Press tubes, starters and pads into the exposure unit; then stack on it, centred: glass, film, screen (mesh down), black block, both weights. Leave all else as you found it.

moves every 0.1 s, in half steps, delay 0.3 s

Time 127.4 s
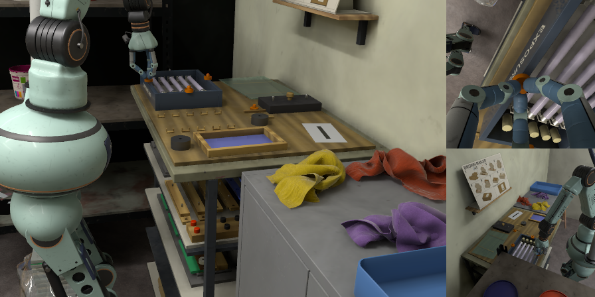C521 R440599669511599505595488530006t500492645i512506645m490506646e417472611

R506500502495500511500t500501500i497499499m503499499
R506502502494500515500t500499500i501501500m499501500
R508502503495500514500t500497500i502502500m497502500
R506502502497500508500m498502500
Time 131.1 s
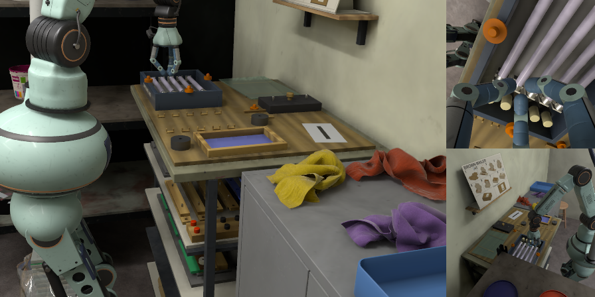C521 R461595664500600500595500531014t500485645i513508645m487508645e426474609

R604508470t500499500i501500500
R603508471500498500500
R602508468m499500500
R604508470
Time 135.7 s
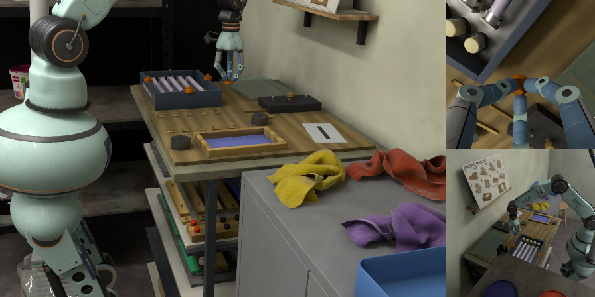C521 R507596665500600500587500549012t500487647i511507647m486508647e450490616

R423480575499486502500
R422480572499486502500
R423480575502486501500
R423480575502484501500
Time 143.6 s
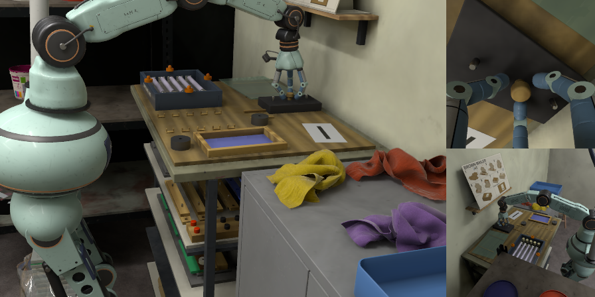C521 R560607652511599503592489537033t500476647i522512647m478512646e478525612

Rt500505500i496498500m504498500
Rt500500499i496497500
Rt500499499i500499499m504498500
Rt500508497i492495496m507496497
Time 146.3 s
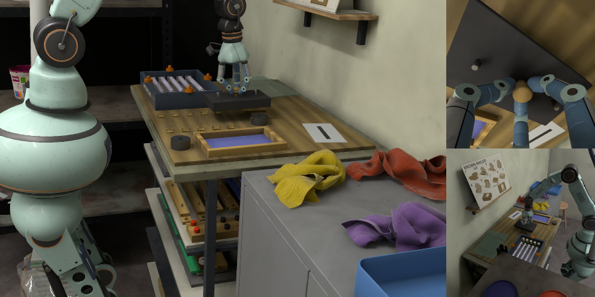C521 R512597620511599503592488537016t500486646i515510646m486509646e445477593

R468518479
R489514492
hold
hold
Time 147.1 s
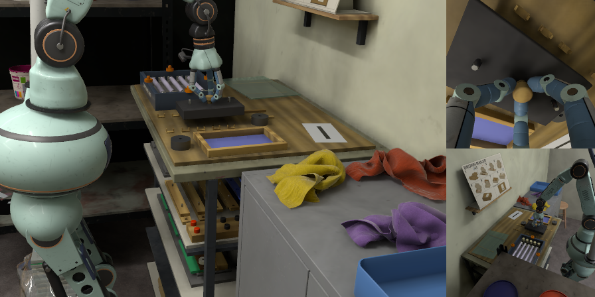C521 R494600609511599503592489537016t500486646i515510646m486509646e435471587

R498528499
R500520500m534482472
R500512500
R500506500
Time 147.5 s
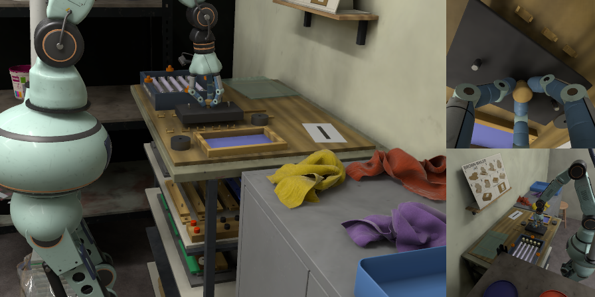C521 R494604608509600503593491536016t500486646i515510646m486509646e438473588

hold
hold
Rt500515492i479488487m519490488
Rt500499500i499500500m501500500
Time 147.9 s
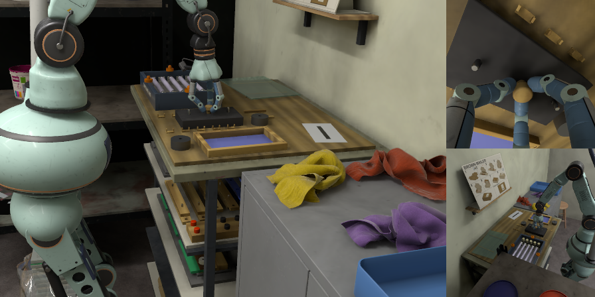C521 R494608608509600503593491536016t500486645i515510646m486509646e441474589

Rt500498500i502501500m498501500
Rt500496500i503502500m497502500
Rt500493500i505502500m495503500
Rt500492500i505502500m494503500
Rt500495501i503501500m496501501
hold
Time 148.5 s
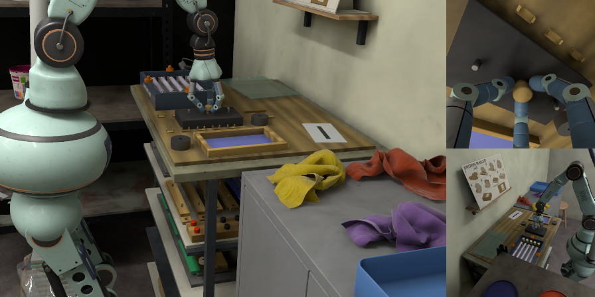C521 R494608608509600503593491536022t500483646i517511647m484511646e441474589

hold
Ri500499500
R500492500
R500478500
R500468500
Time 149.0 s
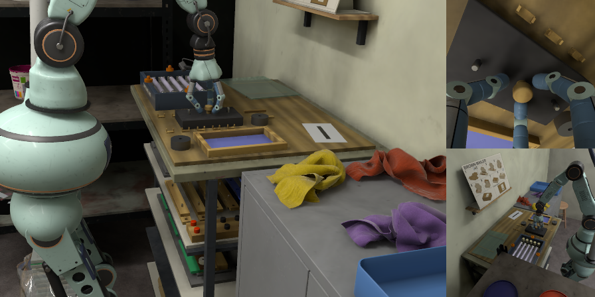C521 R494608608509600503593491536033t500476647i521513647m478513647e441474589

R500464500
R500474500
R500488500
hold
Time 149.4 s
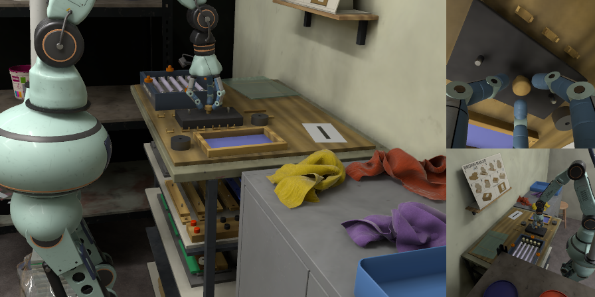C521 R494604608509600503593491536033t500476647i521512647m478513647e438473588

hold
hold
R504492508503504500500t500488500i510506500m491505500
R510484520506510502500t500476500i520512500m480511500
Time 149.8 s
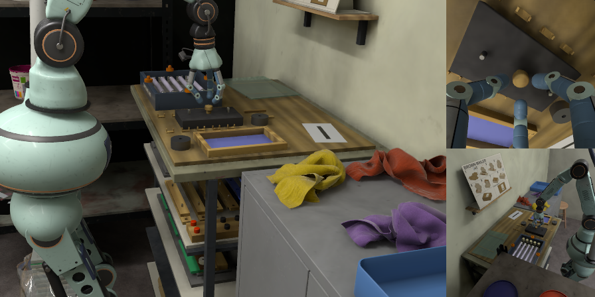C521 R494600608509600503593491536033t500476647i521512647m478513647e435471587

R520486537510520503500t500466500i529517500m471517500
R528496550515528503500t500466500i531518500m469518500
R530502557516532505500t500477499m478513499
R532502558516532505500
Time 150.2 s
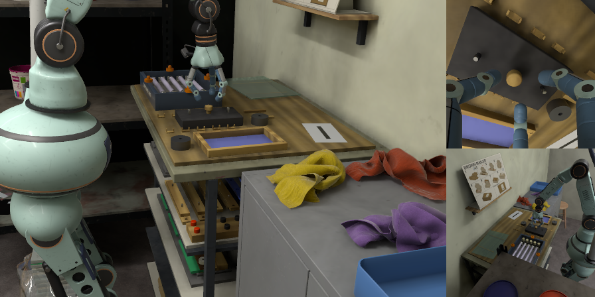C521 R495598611508599506595490531061t500460647i533519647m467519647e435471587

R532502558518532506500
R533500559518534506500
R532500558518532506500
R531502560518532509500
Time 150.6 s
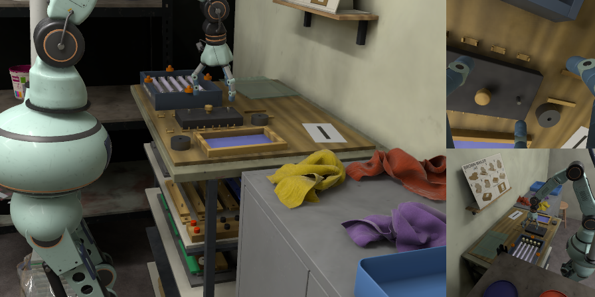C521 R502598624507598516599492506119t500432647i558534647m442534647e440474590

R533502559518532509500
R533502559517532510500
R532500558517532510500
R530500557517530510500
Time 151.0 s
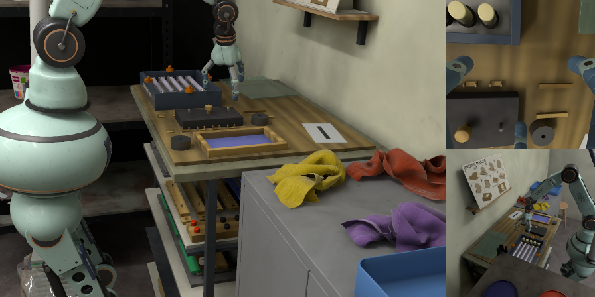C521 R509598638506596527598499480121t500432646i559534647m441534647e446478594

R532502558518530513500
R532502558518530513500
R533502559518532513500
R532500558517530515500
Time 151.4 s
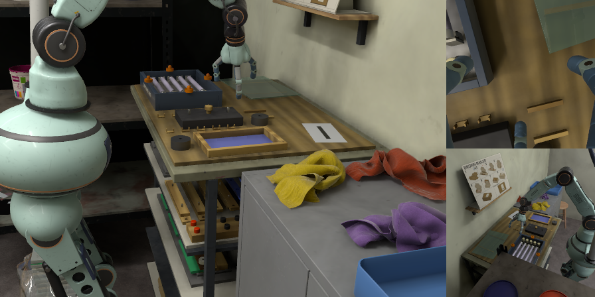C521 R516598651506593537590511459121t500432646i559534647m441534647e452483598

R531502560518530516500
R532502561518530516500
R533502559517528517500
R532500558516528519500
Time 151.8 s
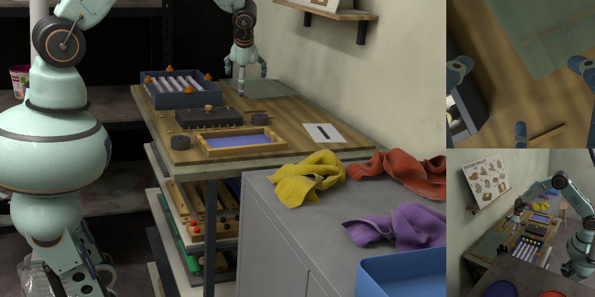C521 R523598664505588547576527441121t500432646i559534647m441534647e457489602

R532502558517528520500
R532502558519528519500
R533502559517526520500
R532500561516526522500
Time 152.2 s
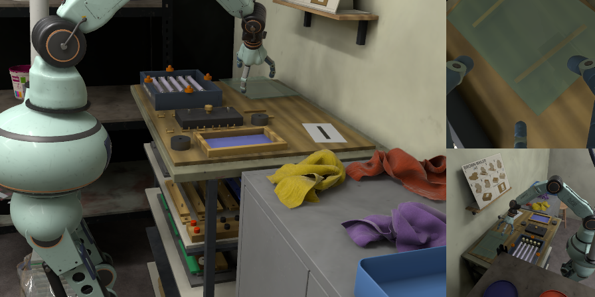C521 R530598677504583556557544431121t500432646i559534647m441534647e463497607

R532502561516526522500
R532502558517524520500
R532502558518524523500
R532502558517524525500
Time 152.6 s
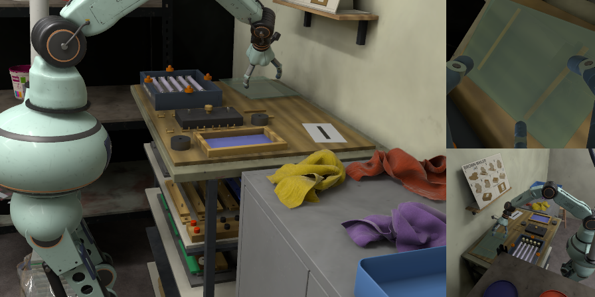C521 R537599691503576565534560428121t500432646i559534647m441534647e468507612

R532502561517524525500
R532502561517524525500
R533502559517522525500
R531502555517520525500
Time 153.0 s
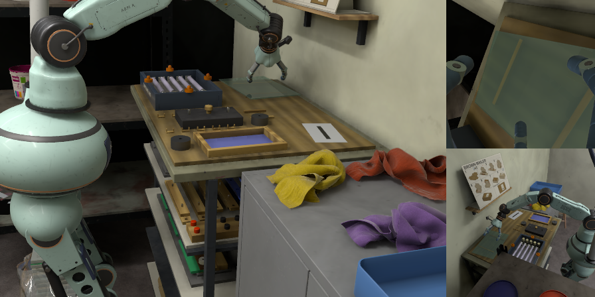C521 R544599704502568573509573432121t500432646i559534647m441534647e473519616

R525504543513516519500
R518502530509510512500
R508500516505506506500
R504500505
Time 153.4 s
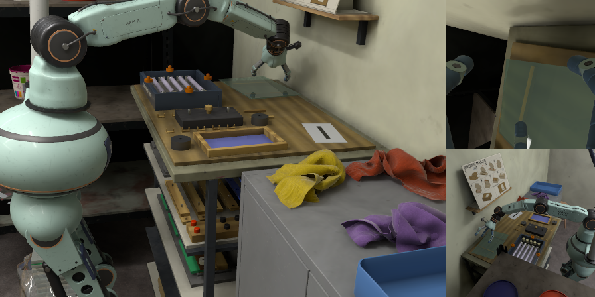C521 R550599716502560580485579440121t500432646i559534647m441534647e477537621

hold
hold
R497508515506500499500
R492516528510500497500
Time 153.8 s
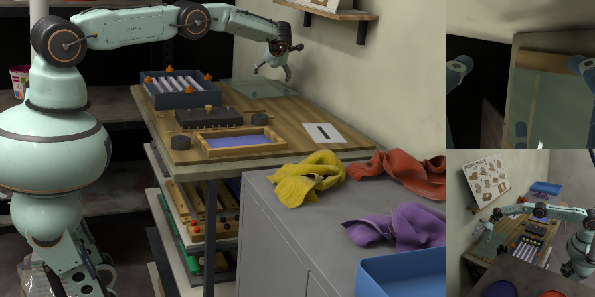C521 R552599719502558581479580443121t500432646i559534647m441534647e478547623

R492530524508502499500
R495536511
R488528499503500500500
R480512490
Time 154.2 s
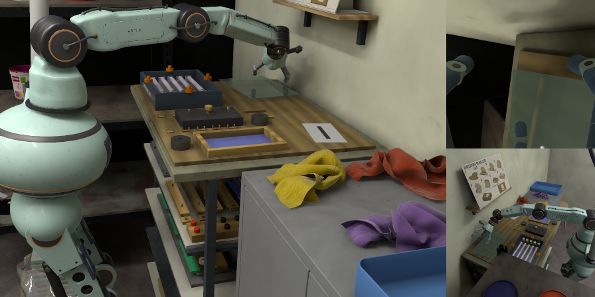C521 R551601723503555584480582447121t500432646i559534647m441534647e478549624

R476502482
R475502477
R478500476
R478500476i498502500
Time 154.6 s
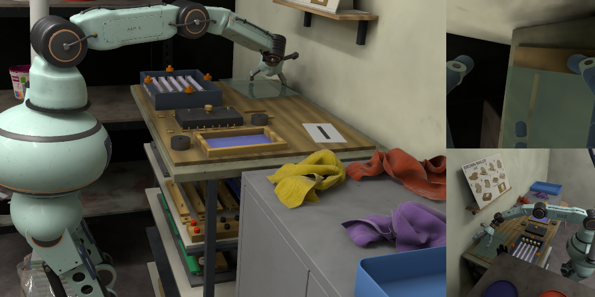C521 R548606722504553585480583449121t500432646i560533647m441534647e477546624

R479500477i498503500
R481500481i497504500
R487502488
Ri496505500
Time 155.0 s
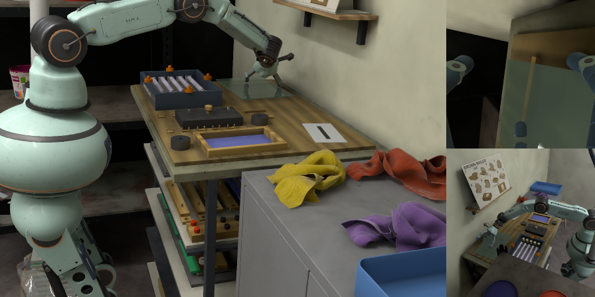C521 R543606717504553585480584449121t500432646i561531647m441534647e476535622

Ri496506499
Ri496506499
Ri497506499
R500492500
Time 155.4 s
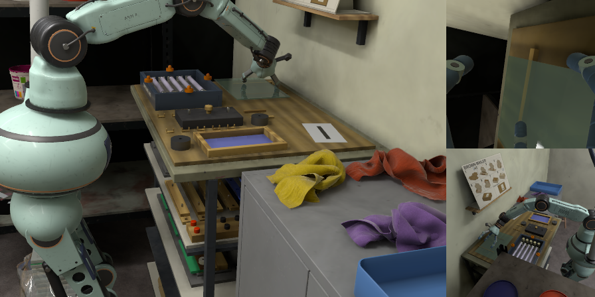C521 R541606715504553585481584449121t500431646i560532647m441534647e475530621

R502472501i498505500
R500464483502500501500
R493468445505500496500i500501501
R485484415509500494500i502497501
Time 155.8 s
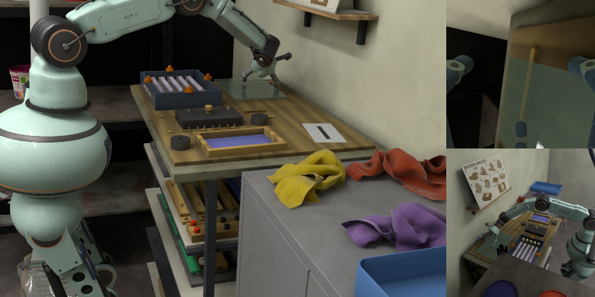C521 R541605715503553585480583448121t500431646i558536646m441534647e475530621

R481494401509498494500
R480502399509498494500i501496500
R479506400510498493500
R479506400510498493500
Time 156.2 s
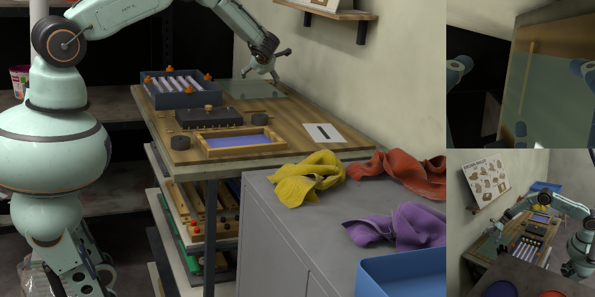C521 R539599702505549587483586452121t500431646i558537647m441534647e474520615

R479506400509498494500
R481506414508498496500i501500500
R488504439507498498500
R494502464504498498500
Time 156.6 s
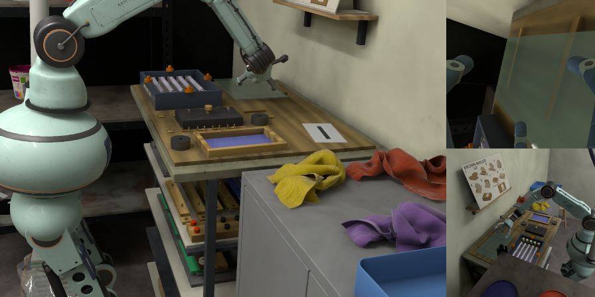C521 R535600680507542590488590459120t500431646i559534647m441534647e475511604

R498500486
hold
hold
hold
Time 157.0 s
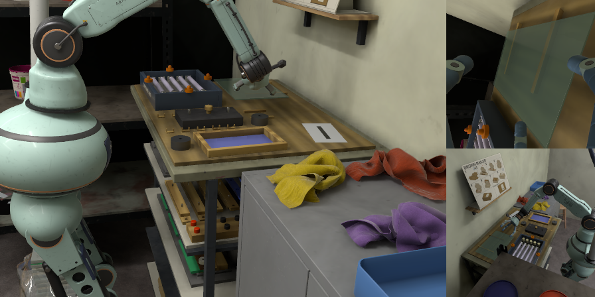C521 R533600669508538592490592463121t500431646i559534647m441534647e476509596

R504514498503496500500
R507528498504494498500
R504528498504496495500
R501518498503498492500
R498514499503498492500
